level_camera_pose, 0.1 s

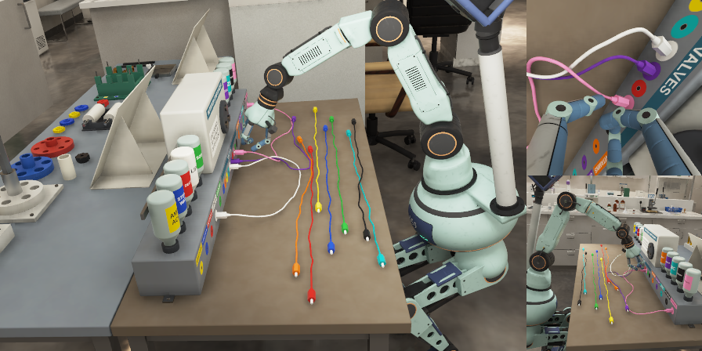R -113 698 1529, -47 88 4, -88 -47 7, 21, tips 0 -23 147, -10 -6 126, -18 11 147. Base. Camera 767, -4 47 88, 100 9 0
R472674632453588504412453507021t500500500i500500500m500500500 B500500500

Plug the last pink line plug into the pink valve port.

hold
